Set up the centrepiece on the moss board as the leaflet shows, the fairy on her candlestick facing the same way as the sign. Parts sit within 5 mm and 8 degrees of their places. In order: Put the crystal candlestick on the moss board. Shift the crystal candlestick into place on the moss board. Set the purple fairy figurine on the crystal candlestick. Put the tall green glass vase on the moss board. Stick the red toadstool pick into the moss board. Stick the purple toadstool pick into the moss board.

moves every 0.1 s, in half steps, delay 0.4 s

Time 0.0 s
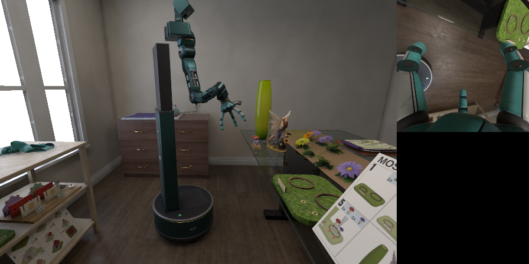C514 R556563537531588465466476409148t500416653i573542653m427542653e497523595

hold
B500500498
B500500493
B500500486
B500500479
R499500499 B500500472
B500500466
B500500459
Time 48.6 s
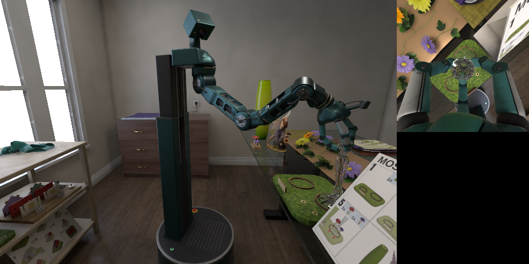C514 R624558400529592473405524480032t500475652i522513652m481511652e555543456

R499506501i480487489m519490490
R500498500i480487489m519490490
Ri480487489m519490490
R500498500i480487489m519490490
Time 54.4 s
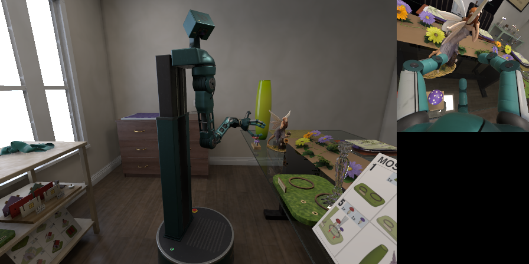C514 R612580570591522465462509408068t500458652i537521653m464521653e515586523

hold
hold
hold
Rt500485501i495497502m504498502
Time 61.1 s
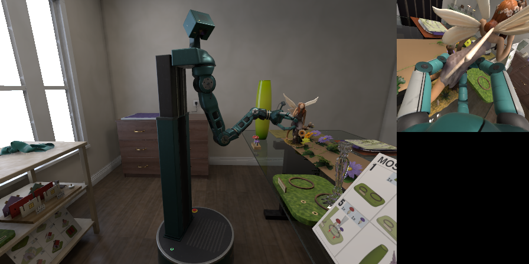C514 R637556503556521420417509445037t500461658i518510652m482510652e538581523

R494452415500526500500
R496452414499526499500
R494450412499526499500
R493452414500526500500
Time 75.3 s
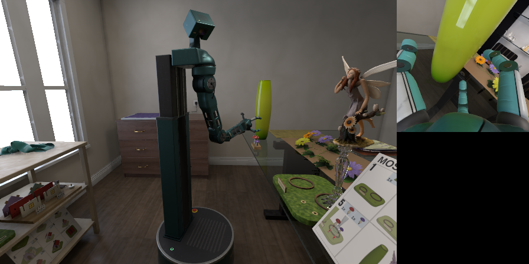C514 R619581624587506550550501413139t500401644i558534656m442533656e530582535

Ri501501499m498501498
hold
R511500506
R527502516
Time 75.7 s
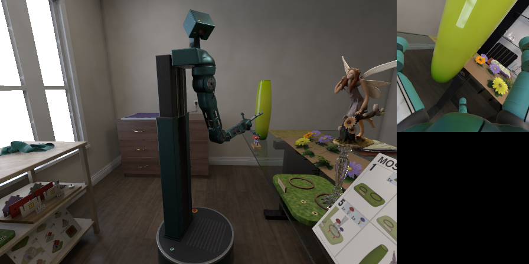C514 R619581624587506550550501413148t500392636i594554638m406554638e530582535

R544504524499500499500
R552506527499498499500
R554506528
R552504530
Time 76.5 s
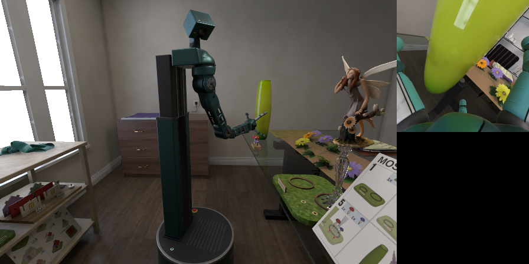C514 R632583631586505550550500414148t500392635i595555637m406554637e542575544

R521502513
R510500504
hold
hold
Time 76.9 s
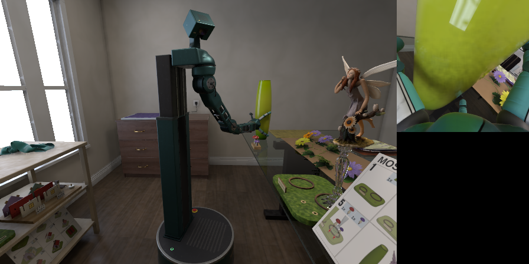C514 R641583636586505550550500413148t500392635i595555637m406554637e551567550

Rt500504503i497498502m503498502
Rt500506505i495497503m505497503
Ri495497503m505497503
Rt500504503i495497503m505497503
Rt500503502i495497503m504497503
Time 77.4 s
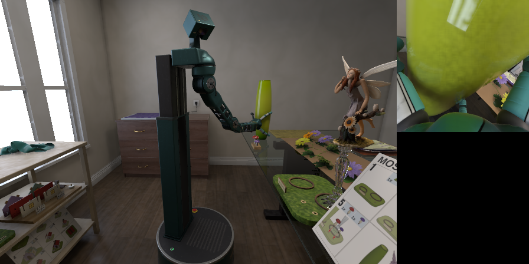C514 R642583637586505550550500414148t500392635i595555637m406554638e552565551

Rt500503503i496498503m504498503
Ri496498504m504498504
Rt500503503i497498503m504498504
Rt500499500i496497504m505497504
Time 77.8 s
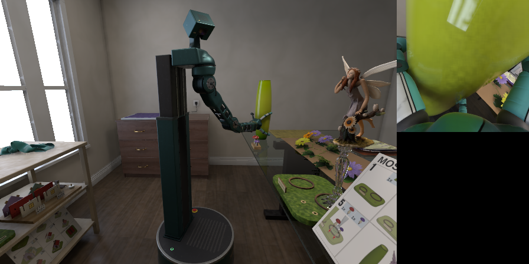C514 R642583637586505550550500414148t500398640i589551641m412551641e552565551

Rt500499499i495497504m506497504
Ri495497504m506496504
Ri494497503
Ri494497504m504497503
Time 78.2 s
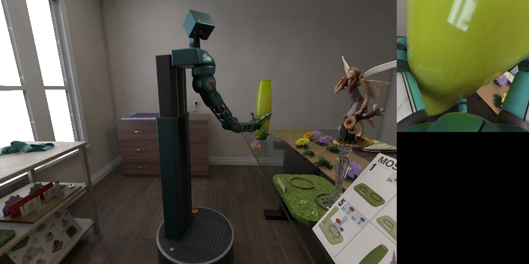C514 R642583637586505550550500414148t500401643i584549645m416549645e552565551

Ri495497503m504498503
Rm504498503
Ri495497502m505497502
Rm506497501
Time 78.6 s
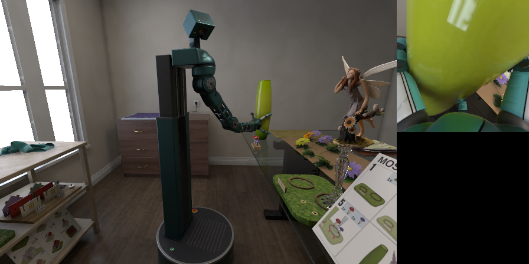C514 R642583637586505550550500414148t500399642i579546648m422545649e552565551

Ri496498502
Rm504498500
Ri494497501m504498500
Ri497498501m504498500
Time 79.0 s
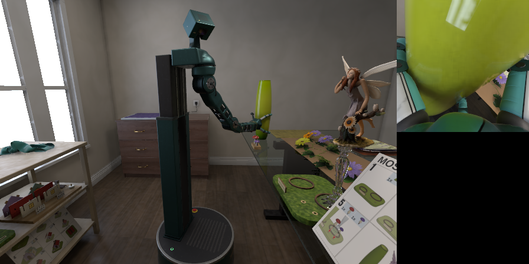C514 R642583637586505550550500414148t500399642i576544651m426543652e552565551

Ri496498501m504498500
Ri494496501m504498500
Rm504498500
Ri493496501m504498500
Ri493496501m504498500
Ri493496501m504498500
Ri493496501m504498500
Ri493496501m504498500
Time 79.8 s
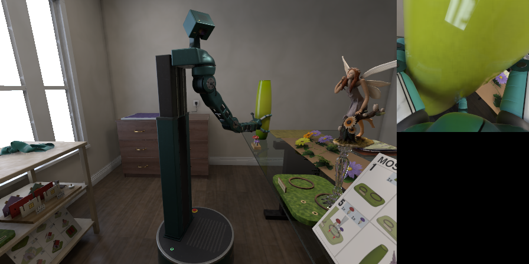C514 R643583637586505550550500414148t500399642i569540651m438536653e552565551

Ri493496501m504498500
Ri493496501m504498500
Ri492496501m504498500
Rm504498500
Ri492495501m504498500
Rm499500500
Ri492495501
Ri492495502
hold
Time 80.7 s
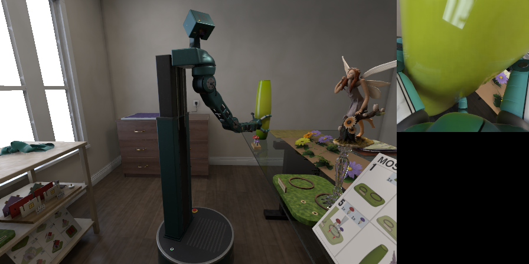C514 R643583637586505550550500413141t500398641i562536651m446531653e552565551

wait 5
Rt500504502i497498501
Rt500532513i484491502m513492500
Rt500542514i470482500m527485497
Rt500547512i458476497m536479493
Rt500544511i457475497m536480493
Ri460477497
Rm534481493
hold
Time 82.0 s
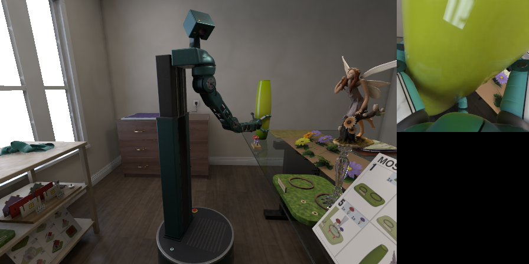C514 R642583637586505550550501414133t500406645i561535651m449530653e552565551

R500498503
R500490503t500543510i460478497m535481493
R500478500i460478497m535482493
R499468484499504499500i460478497m535482493
R497458463500508497500i460478497m535482493
R496450436503512497500t500542511i460478497m535482493
R493442417506514497500t500545511
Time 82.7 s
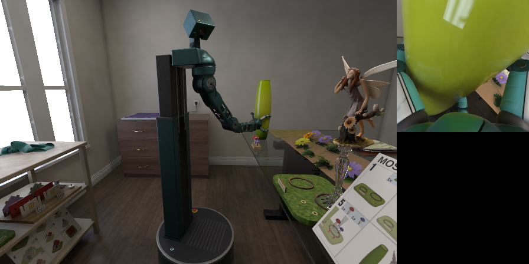C514 R642583637586506550550500414133t500405645i561535651m449529653e552566551

R489448407507516499500
R489456407507516499500
R487464408507516499500
R489466407507518499500
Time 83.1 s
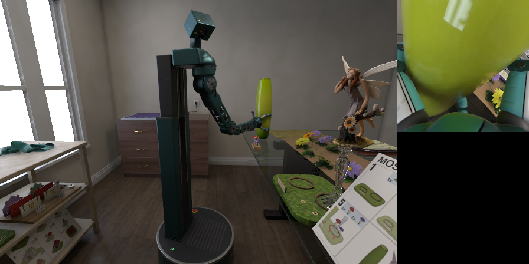C514 R642578626590506544544498410132t500405645i560535652m449529653e545573544

R486466407507518499500
R486466404507518499500
R484470405506518497500
R486470407506518497500
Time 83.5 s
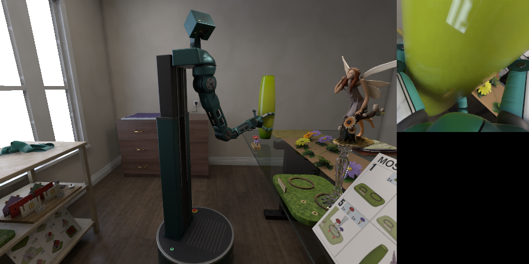C514 R640574609593506535535498407132t500405645i560535652m449529653e539578536

R486472407507518499500
R484472405507518499500
R483474404506518497500
R482476405506518497500
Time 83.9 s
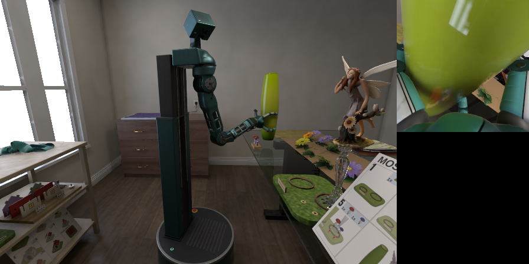C514 R637572588597506522523498403132t500405645i560535652m449529653e529584526

R483476407506518497500
R483478407506518497500
R483478407506518497500
R482480405506518497500
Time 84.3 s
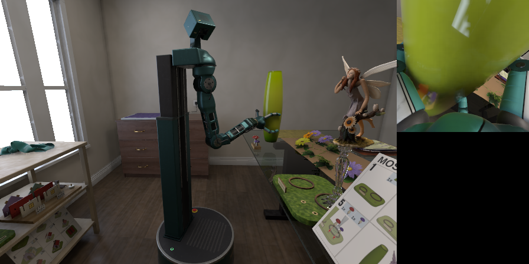C514 R635570570599505512512499401132t500405645i560535652m449529653e523585521

R482480405506518497500
R480482407506516497500
R480480407506516497500
R480482407506518497500
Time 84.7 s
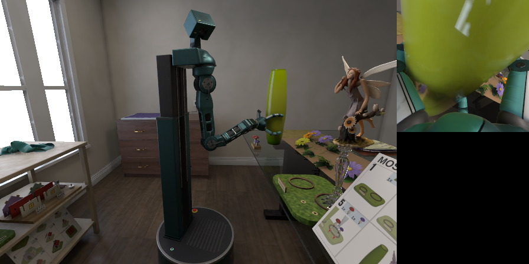C514 R632568549600505499499499400132t500405645i560535652m449529653e513587516

R482484408504518499500
R482486408504518499500
R480484410504518499500
R479486408506518497500
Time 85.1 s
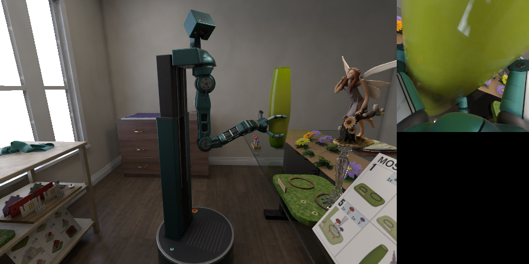C514 R629567529599504488488500401132t500405645i560535652m449529653e507587515

R479486408506516497500
R480488407504518499500
R480488410503518497500
R480492410503518497500
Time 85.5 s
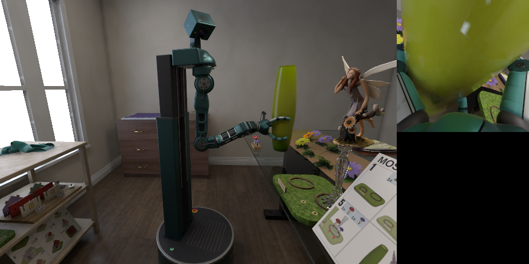C514 R625567510597504476476501403132t500405645i560535652m449529653e503586516

R480492410504516499500
R480492410504516499500
R480492410504518499500
R480494410504518499500
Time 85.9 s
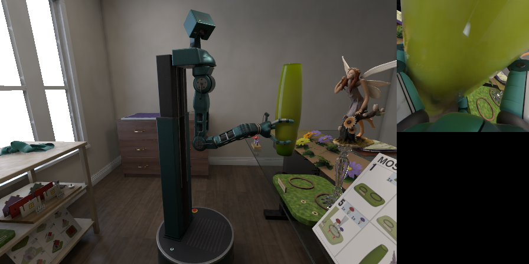C514 R622567490594504465465501406132t500405645i560535652m449529653e503586517

R480494412504518499500
R480494412504518499500
R480496412504516499500
R480498410503516497500
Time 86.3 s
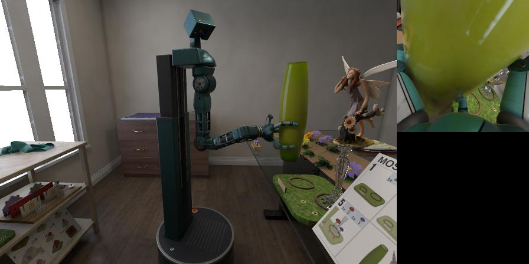C514 R619567473590504456456502410132t500405645i560535652m449529653e506587517

R482500411503516497500
R482504414504516499500
R484504425504514499500
R484506436504514499500
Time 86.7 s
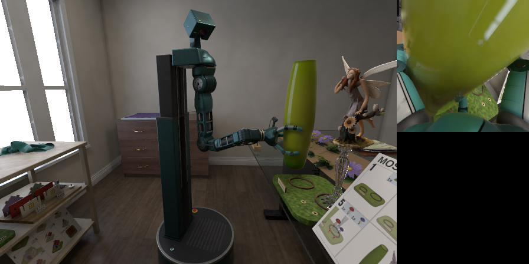C514 R615569452583504445445503417132t500405645i560535652m449529653e511587513

R487506456503510497500
R491508472503506497500
R494500489
R496494499
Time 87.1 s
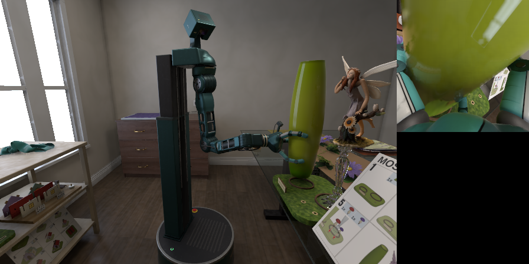C514 R612571435577504437436503423132t500405645i560535652m449529653e515586507

hold
hold
hold
hold
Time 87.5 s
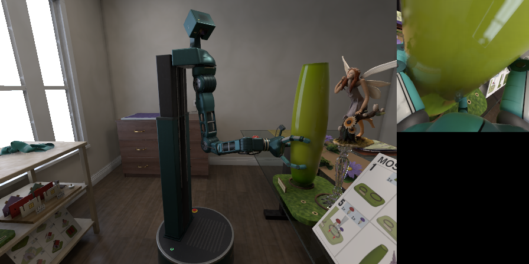C514 R611574430575504435434503425132t500405645i560535652m449529653e516586506

R496486504506500497500
R493484504
R493484504
hold
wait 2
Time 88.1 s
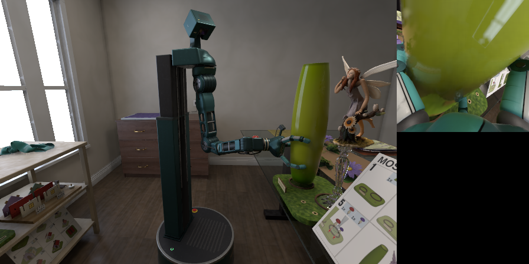C514 R611574431576505435434504425132t500405645i560535652m449529653e516586506

R497492503
R496496504
R496500504
R494502503503500500500
R494502503
R496502501
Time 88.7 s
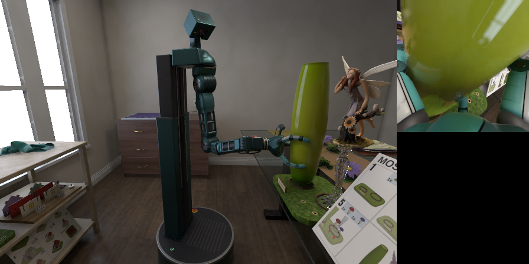C514 R611574431575505435434504425132t500405645i560535652m449529653e515586506

R497500503
R497500503
R496502504
R496502501
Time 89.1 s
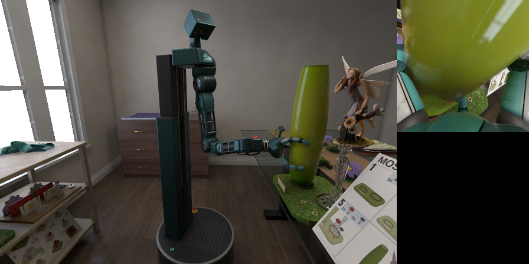C514 R610576431575506435434504425132t500405645i560535652m449529653e515586507

R496504501
R497508500
R499508501
R500494500504500499500
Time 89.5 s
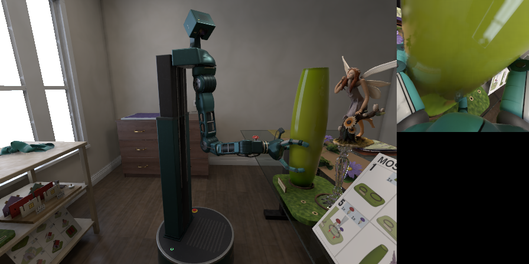C514 R610578431575506435434504425132t500405645i560535652m449529653e515586507

hold
hold
hold
R497494503
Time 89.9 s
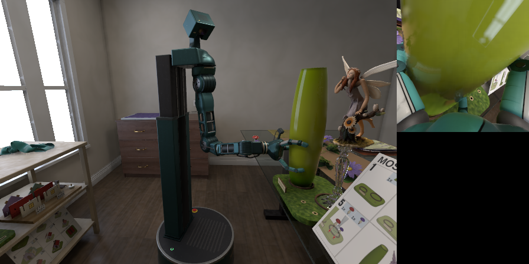C514 R610578431575505434434504425132t500405645i560534652m450529653e515586507

hold
hold
hold
hold
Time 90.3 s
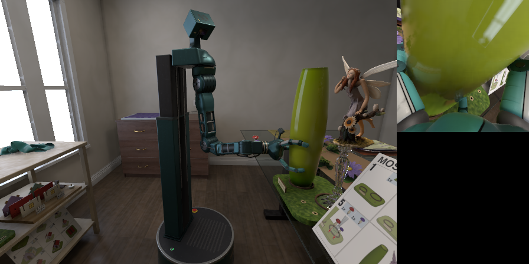C514 R610578431575506435434504425132t500405645i560534652m450529653e515586507

hold
R499498501500500500500t500536511i469482500m527484496
Rt500513506i488493502m511494500
Rt500499500i500500501m499500500
Ri501500500
Rt500500501i501500500m499501500
R499500499t500501502i501501500m498501500
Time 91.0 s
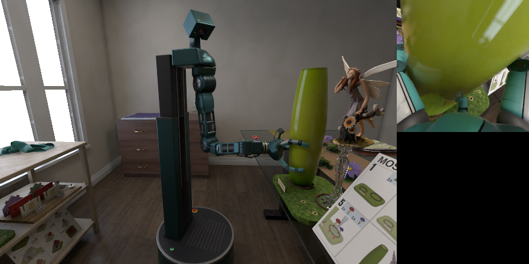C514 R610578431576505435434503424133t500404644i560535652m449529653e515586507

Ri505503500m495503500
R499500499t500504504i512507500m483510499
Rt500505503i517510497m475514496
Rt500502499i521512491m474515492
Rt500495493i514508491m481511490
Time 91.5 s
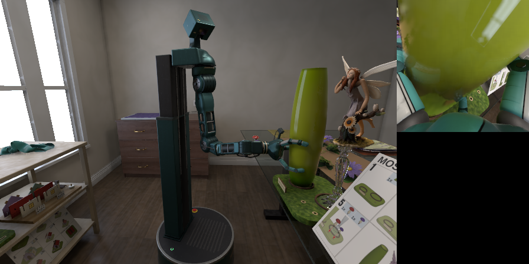C514 R610578431575505435434503425140t500398642i562536652m447531653e515586507

Rt500489489i513507489m485509489
Rt500491492i511506491m487508490
Rt500496495
Rt500500501
